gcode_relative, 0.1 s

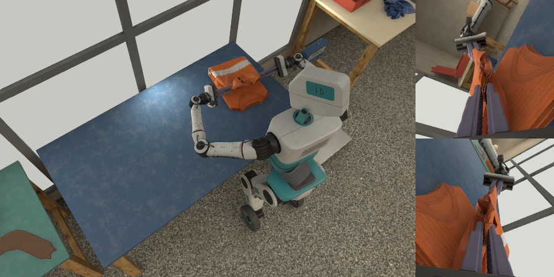R 550 -111 130, 9 98 -19, 60 10 80, 7. L 548 113 131, 10 -98 -19, -60 9 -80, 8. Base. Camera -452 848 1684, 42 -25 -87, -47 -88 3

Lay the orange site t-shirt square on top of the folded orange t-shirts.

T1 G91 G1 X-4.5 Y-0.1 Z-4.9 A-0.5 B-1.5 C0.2 S4.4
T2 G91 G1 X-4.7 Y-0.6 Z-5.1 A0.4 B-1.4 C-0.4 S7.6
